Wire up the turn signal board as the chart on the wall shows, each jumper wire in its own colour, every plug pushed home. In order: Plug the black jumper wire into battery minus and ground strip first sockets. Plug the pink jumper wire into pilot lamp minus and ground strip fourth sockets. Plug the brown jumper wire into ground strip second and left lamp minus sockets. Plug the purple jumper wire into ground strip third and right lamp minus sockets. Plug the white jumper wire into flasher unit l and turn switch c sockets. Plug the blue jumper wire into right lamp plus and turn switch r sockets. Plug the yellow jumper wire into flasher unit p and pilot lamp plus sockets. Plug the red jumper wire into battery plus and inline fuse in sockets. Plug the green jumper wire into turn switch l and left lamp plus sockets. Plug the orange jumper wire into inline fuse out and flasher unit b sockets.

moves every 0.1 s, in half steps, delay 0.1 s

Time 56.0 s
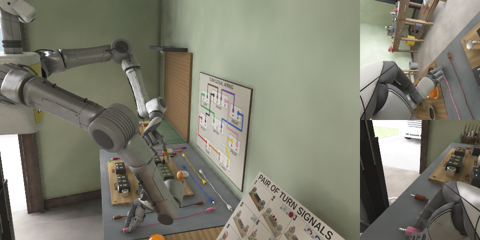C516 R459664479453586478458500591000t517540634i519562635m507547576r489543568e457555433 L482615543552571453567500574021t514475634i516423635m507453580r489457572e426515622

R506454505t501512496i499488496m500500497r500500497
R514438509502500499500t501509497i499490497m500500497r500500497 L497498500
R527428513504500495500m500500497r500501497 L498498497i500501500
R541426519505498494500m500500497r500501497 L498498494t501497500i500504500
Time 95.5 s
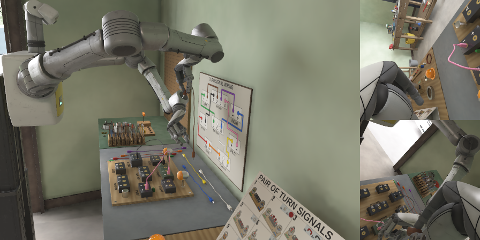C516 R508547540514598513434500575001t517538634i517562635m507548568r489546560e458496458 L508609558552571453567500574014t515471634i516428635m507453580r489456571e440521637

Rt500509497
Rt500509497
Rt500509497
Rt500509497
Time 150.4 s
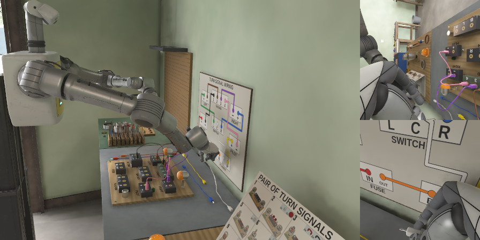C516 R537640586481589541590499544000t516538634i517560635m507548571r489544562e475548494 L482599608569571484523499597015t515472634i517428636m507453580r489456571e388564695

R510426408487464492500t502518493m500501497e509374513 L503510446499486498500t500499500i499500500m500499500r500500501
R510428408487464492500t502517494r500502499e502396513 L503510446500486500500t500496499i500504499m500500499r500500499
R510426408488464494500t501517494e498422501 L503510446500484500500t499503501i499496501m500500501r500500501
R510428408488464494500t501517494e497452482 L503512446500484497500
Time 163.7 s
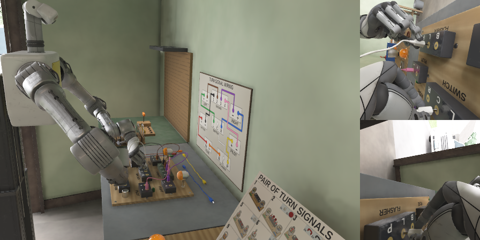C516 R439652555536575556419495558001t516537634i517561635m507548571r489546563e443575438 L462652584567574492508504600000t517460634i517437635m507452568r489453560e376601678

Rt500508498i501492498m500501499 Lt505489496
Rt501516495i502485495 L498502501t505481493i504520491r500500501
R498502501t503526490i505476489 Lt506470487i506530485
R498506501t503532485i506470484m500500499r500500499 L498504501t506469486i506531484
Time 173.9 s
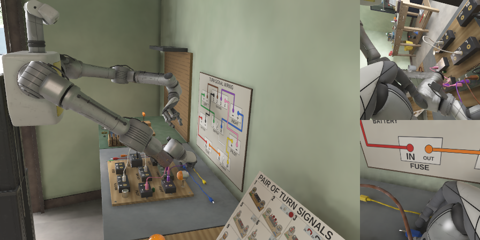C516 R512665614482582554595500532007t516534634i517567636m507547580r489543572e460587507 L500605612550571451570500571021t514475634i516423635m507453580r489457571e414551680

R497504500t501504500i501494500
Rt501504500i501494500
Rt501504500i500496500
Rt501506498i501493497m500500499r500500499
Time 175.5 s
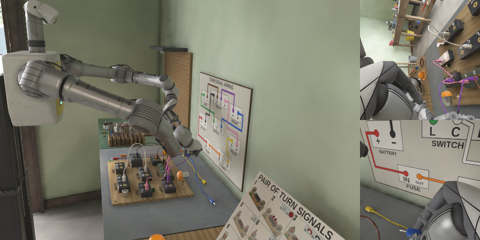C516 R517639597472582550587500550000t516538634i517560635m507547570r489545561e472558489 L500607600556571458560500580015t515471634i517426635m507453580r489457571e414550681

R521428413500464500500t502520493i504481492r500501499 L493506433500478497500t500499500i500502500m499500501r500500501
R521430413501464502500t502519493r500501499 L494506435502476499500t500497500i500503500m499500500r500500499
R521428413500464503500t502519493 L495504432500476500500t500491498i501509498m500500498r500500497
R521428413498464501500t502519493i499482492 L495506432499476498500t499500500i500501500m500499500r500500499e535454470
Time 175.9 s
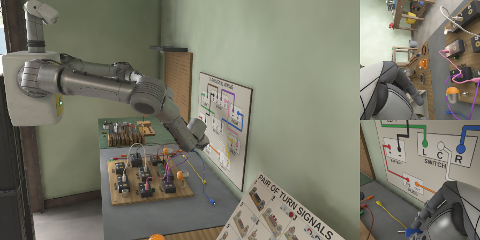C516 R521624579461582542572499569000t517538634i523560636m507548568r489546560e474539482 L499608587563571468545499589008t516467633i517431635m507453579r489456570e417545678

R518430417498464501500t502519493 L497506435499476498500t499504501i499497501r500500501e545426457
R516438427498470501500 L495504442499480498500e545428452
R513448436498474501500e500486500 L491502447500486500500m500500501
R513450443500476500500e501492504 L487502448500488500500t500501500
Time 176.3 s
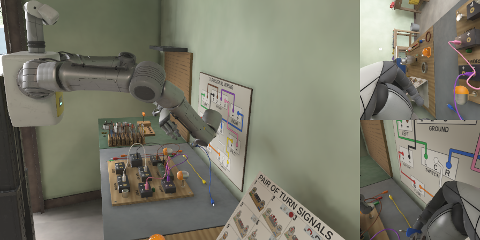C516 R524612563453582532556499583000t516538634i518560635m507548568r489546560e474530480 L500609575566571477533499594013t515470634i516428636m507453580r489456571e424535671

R511448437500472503500e502502509 L488510449499482498500
R515432429500468503500e502508509 L496506444498478497500
R517430418498466501500 L497506438499476498500
R517428415500464500500 L498506432500476497500
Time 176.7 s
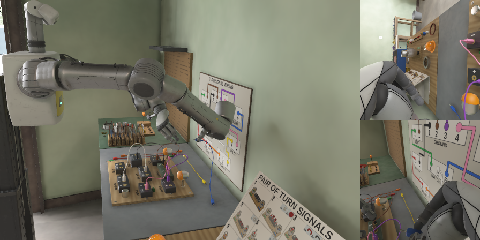C516 R527600549447582522538500593000t516538634i518560635m507548568r489546560e474529479 L499611564569572487519500598014t515471634i516428636m507453580r489456571e423561667

R510426418500464500500e508532531 L495506429500476497500
R500426428500466503500 L495506432500474497500
R485422439498468504500 L496506431499474498500
R471418450498466501500 L495508429499474498500
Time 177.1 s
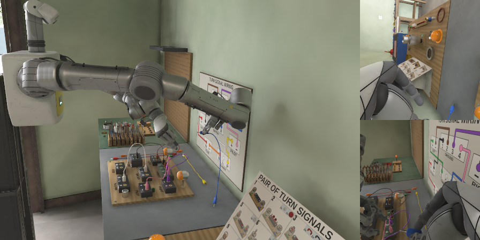C516 R529585533443582509515499599000t516538634i518560635m507548568r489546560e474531482 L499613550570571499501500600014t515471634i516428636m507453580r489456571e424578652

R458412459498468501500 L493508426500474497500
R447412465498470501500 L493506423500474497500e512540405
R442414468498470501500 L493508423500474497500e513526403
R442422471498470501500 L496508426502474499500e509522401
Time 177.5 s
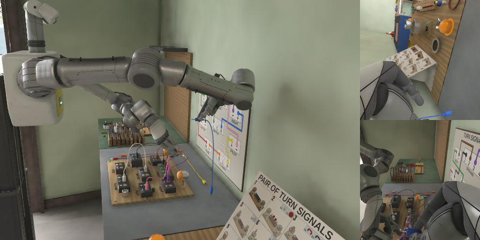C516 R520568524443582496493500600000t516538634i518560635m507548568r489546560e472517477 L498614535569571512482500598014t515471634i516428636m507453580r489456571e426587633

R441434474500470503500 L496508431502476499500
R441444474500470503500 L498508432502478499500
R444454474500472503500 L497506435502478499500e507498411
R445462476498474501500 L495506439500480500500e515480422
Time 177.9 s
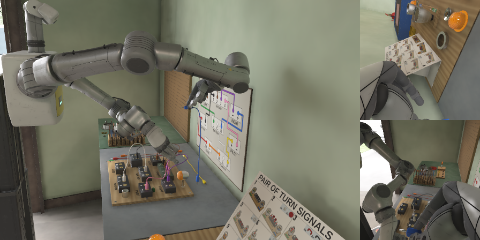C516 R509556518444582484473500596000t516538634i518560635m507548568r489546560e468507471 L498616521566571525466499594014t515471634i516428636m507453580r489456571e426590613

R451472477498476501500 L495504446499482498500e518468437
R459476481500480500500 L496502458499486498500e517466448
R470482490501484502500 L497502472502490499500e514470462
R478486494500490500500 L497500482500494500500e510478473
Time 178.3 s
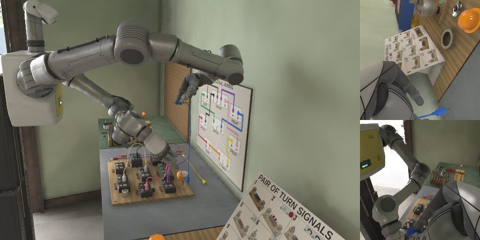C516 R501552513447582477459500591000t516538634i518560635m507548568r489546560e465501467 L497617512563571532455500590014t515471634i516428636m507453580r489456571e429584602

R487494499t502517494i502484494 L497500492500496500500e507486485
R493496500498498501500t502511497i502490497
Rt501508498i501492498
Ri501492497
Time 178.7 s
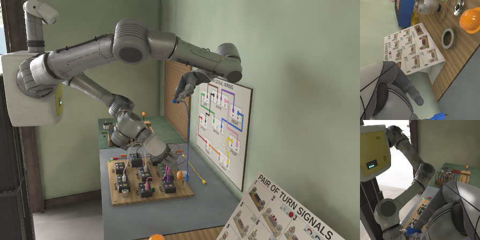C516 R500551512447581475457500590001t516538634i517561636m507548568r489546560e464501467 L497618510563571533454499589014t515471634i516428636m507453580r489456571e430582600

Ri501491497
hold
R495498504 L497496502
R494496505 L496496505
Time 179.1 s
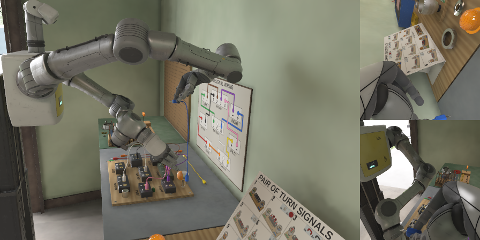C516 R500551512447581475457500590001t516537634i517561636m507548568r489546560e464501467 L497617510563571533454500589014t515471634i516428636m507453580r489456571e430582600

hold
hold
hold
hold
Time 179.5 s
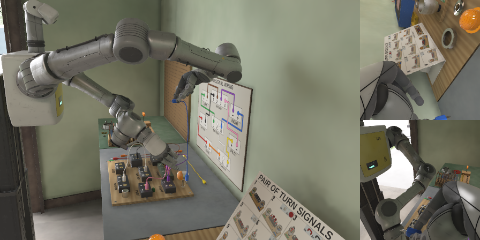C516 R500551513447581475457500590001t516537634i517561636m507548568r489546560e464501467 L497617511563571533454500589014t515471634i516428636m507453580r489456571e430582601

hold
hold
R495498504
L497498502
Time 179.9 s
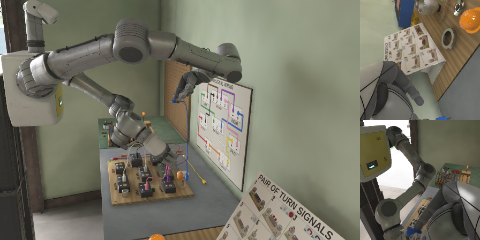C516 R500551513447581475457500590001t516537634i517561636m507548568r489546560e464501467 L497617511563571533454500589014t515471634i516428636m507453580r489456571e430582601

hold
hold
hold
hold
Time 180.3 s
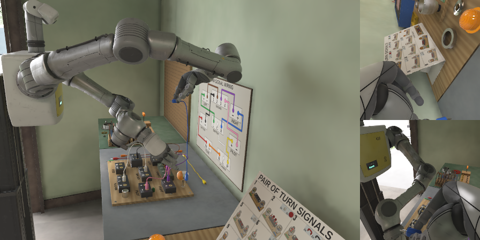C516 R500551513447581475457500590001t516537634i517561636m507548568r489546560e464501467 L497617511563571533454500589014t515471634i516428636m507453580r489456571e430582601

hold
L505506506499504498500e504494509
L512514513497510500500e511486522
L524526519497514500500e518472534
L532534524496516501500e522462533
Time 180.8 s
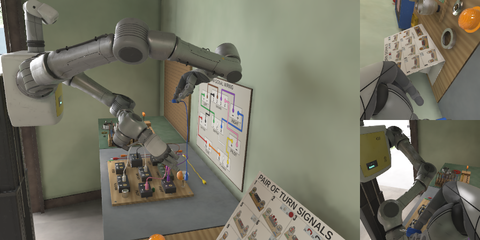C516 R500551513447581475457500590001t516537634i517561636m507548568r489546560e464501467 L499620512564571530458501591014t515471634i516428636m507453580r489456571e432580605

L534536522e518464524
L531534519498506501500e515470507
L525528514e512474499
L519520509t500498500i500502500e510478493
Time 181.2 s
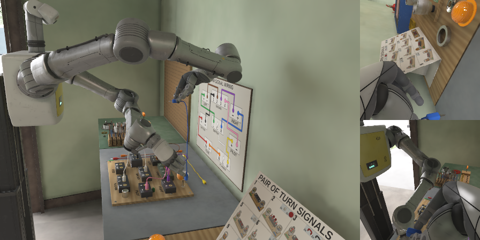C516 R500551513447581475457500590001t516537634i517561636m507548568r489546560e464501467 L507627516566571524464502593014t515471634i516428636m507453580r489456571e436573608

L510512507t501495500i501506500e505488494
L505506506e501496494
L501502504t501496500i501506500
Lt500496500i500506500
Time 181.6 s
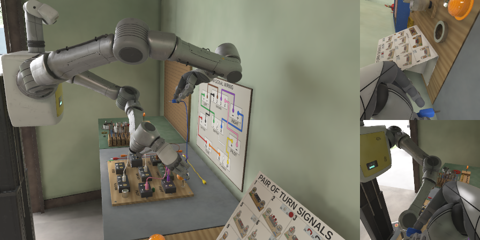C516 R500551513447581475457500590001t516537634i517561636m507548568r489546560e464500467 L510630517566571524464502593007t516466634i517434636m507453580r489456571e436571607

Lt501496500i500506500
Li500506500
Li501504498
Lt501490497i502511496m500500498r500500498
